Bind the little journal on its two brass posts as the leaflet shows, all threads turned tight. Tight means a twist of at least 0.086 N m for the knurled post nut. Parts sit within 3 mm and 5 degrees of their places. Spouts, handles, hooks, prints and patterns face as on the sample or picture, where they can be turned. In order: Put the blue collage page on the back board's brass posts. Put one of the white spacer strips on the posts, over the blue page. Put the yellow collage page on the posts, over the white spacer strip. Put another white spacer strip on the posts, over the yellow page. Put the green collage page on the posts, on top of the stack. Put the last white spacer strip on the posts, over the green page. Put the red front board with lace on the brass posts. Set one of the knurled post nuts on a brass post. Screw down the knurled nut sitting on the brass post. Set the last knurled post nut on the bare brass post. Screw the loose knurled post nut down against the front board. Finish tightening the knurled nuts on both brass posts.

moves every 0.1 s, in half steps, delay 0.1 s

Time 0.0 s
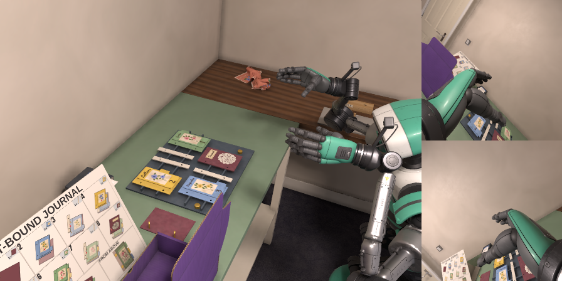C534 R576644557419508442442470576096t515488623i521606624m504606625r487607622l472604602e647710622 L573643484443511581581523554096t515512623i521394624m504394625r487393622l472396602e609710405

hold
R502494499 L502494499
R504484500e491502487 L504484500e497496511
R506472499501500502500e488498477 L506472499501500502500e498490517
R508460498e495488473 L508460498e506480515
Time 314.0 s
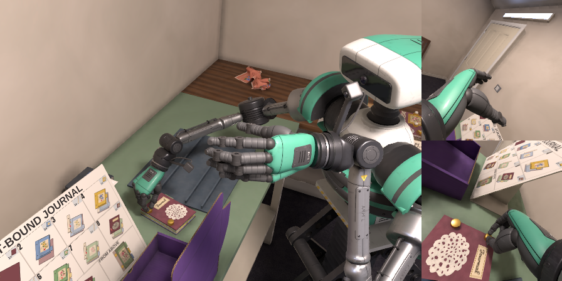C534 R463731493499600500430499429000t515537623i516555624m506545563r490543556l478541551e547675561 L512589391411511545546523586096t515512623i521394624m504394625r487393622l472396602e582669363

R501516502500540500500
R499516503502538499500
R499516503501526497500
hold
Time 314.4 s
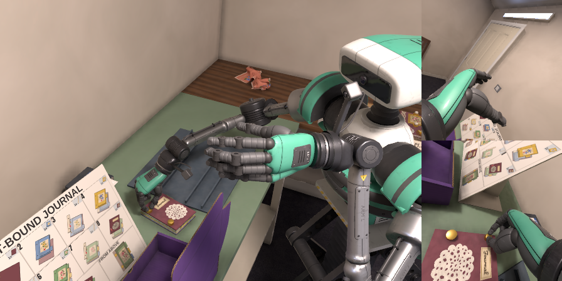C534 R463731493498600499415498448000t514537622i516555624m506545563r490543556l478541551e548676561 L512589391411511545546523586096t515512623i521394624m504394625r487393622l472396602e582669363

hold
hold
R502518504502516499500
R502518504502532499500
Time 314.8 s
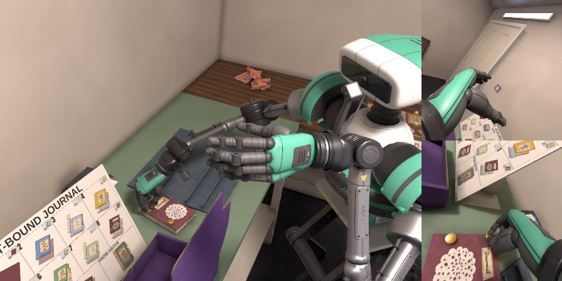C534 R463731493499600499411499455000t514537622i516555624m506545563r490543556l478541551e549677561 L512589391411511545546523586096t515512623i521394624m504394625r487393622l472396602e582669363

R501518502501542497500
R501518502501542497500
R502520504501542497500
R502518504501538497500
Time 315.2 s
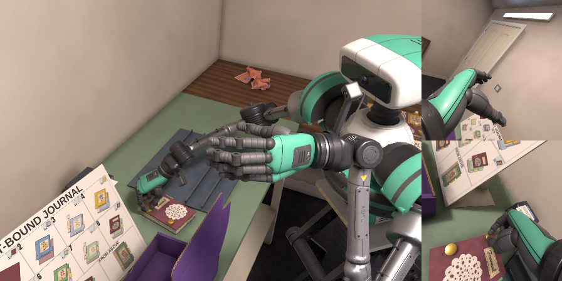C534 R463731493499600500402499478000t513537622i516555624m506545563r490543556l478541551e549680558 L512589391411511545546523586096t515512623i521394624m504394625r487393622l472396602e582669363

R502518504501526497500
hold
hold
hold
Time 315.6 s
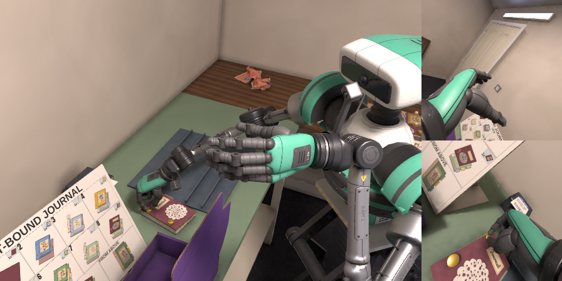C534 R463730493498600500400498496000t512537622i516555624m506545563r490543556l478541551e549682555 L512589391411511545546523586096t515512623i521394624m504394625r487393622l472396602e582669363

R502520504501514497500
R502520504501526497500
R502520504501532497500
R502520504501534497500
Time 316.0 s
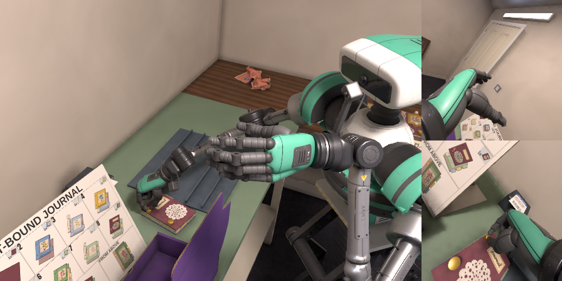C534 R463730493498600500400498505000t512537622i516555624m506545563r490543556l478541551e548683554 L512589391411511545546523586096t515512623i521394624m504394625r487393622l472396602e582669363

R502520504500534496500
R502520504500532496500
R504520503503522496500
R504520503
